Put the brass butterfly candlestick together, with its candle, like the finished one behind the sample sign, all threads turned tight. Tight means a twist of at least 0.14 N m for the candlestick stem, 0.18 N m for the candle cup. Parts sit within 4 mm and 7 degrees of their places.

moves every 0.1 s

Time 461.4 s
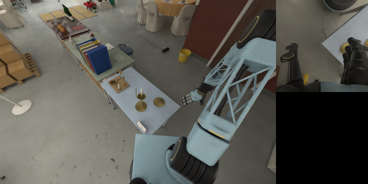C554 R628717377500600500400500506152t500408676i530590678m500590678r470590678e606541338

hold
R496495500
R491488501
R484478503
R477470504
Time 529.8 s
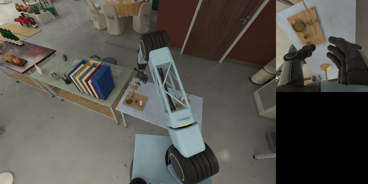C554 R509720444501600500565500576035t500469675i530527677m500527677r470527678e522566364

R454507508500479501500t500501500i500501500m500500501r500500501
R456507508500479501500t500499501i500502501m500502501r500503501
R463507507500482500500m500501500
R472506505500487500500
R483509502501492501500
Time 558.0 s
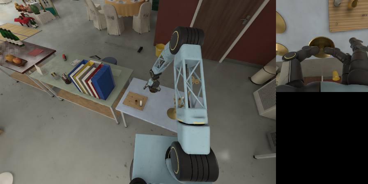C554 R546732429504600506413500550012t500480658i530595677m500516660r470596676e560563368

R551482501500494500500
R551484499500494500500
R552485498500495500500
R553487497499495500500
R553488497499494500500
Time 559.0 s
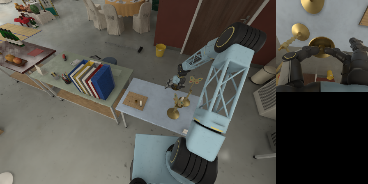C554 R600719426502600506405500531012t500480658i530595677m500516660r470596676e604556352

R549492494500495500500
R544494495500496500500
R538497495500496500500
R531500496500497499500
R523503498500498499500
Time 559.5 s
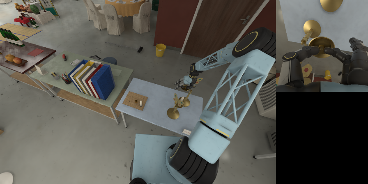C554 R625716424502600507402500522012t500480658i530595677m500516660r470596676e619558345

R513506498
R507507499500499500500
R504506500
R501504500
R500502500
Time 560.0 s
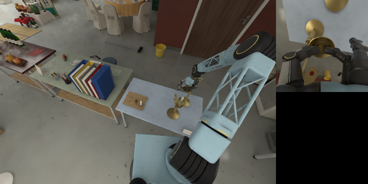C554 R630719424502600507402500520012t500480658i530595677m500516660r470596676e622561345

hold
R500500499
hold
hold
hold
hold
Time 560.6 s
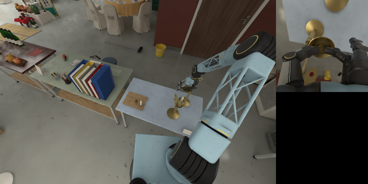C554 R630720423502600507402500520012t500480658i530595677m500516660r470596676e622561345

R507500498
R515500496
R524501494
R526501493
R522501494
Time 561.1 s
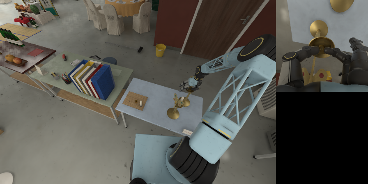C554 R638720421502600507402500520012t500480658i530595677m500516660r470596676e627563342

R516500496
R508500498
hold
hold
R500499500
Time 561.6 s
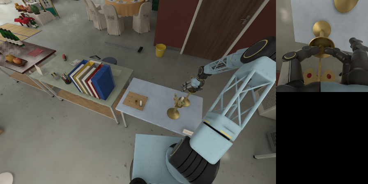C554 R643721420502600507402500520012t500480658i530595677m500516660r470596676e629563341

R501500500
R501502501
R501503502
R501502502
R501502501
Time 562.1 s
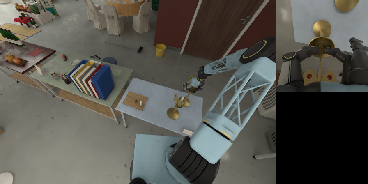C554 R643722421502600507402500520012t500480658i530595677m500516660r470596676e630565341

R501502501
R501502502
R501502502
R501503501
R501504500
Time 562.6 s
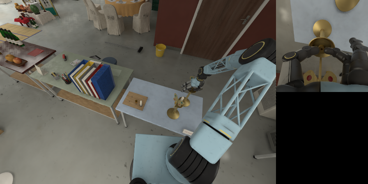C554 R644723422502600507402500520012t500480658i530595677m500516660r470596676e630566342

R500505500
R500506500
R501506500
R501505500
R501505500
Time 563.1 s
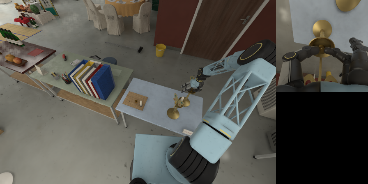C554 R644726421502600507402500520012t500480658i530595677m500516661r470596676e630568343

R500506501
R500506501
R501505500
R501507500
R500500500
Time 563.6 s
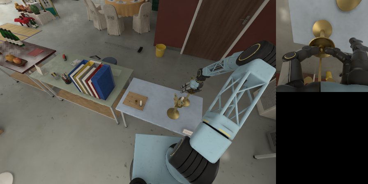C554 R644728422502600507402500520013t500480658i530595677m500517660r470596676e631569344

hold
hold
hold
hold
hold
